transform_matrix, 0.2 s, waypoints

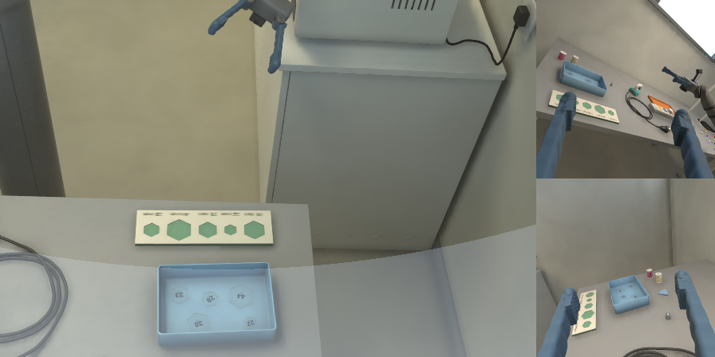R 427 -291 257, 79 61 -7, 61 -79 -1, 124. L 394 312 223, 44 -90 -7, -81 -42 41, 124. Camera 1183 -538 1145, -42 52 -75, 71 70 9
right matrix: 0.060 0.613 0.788 0.427 0.038 -0.790 0.612 -0.291 0.997 -0.007 -0.071 0.257; gripper: 0.124
left matrix: 0.395 -0.809 0.436 0.394 0.121 -0.424 -0.897 0.312 0.911 0.407 -0.070 0.223; gripper: 0.124

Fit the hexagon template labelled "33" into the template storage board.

left gripper: 0.119
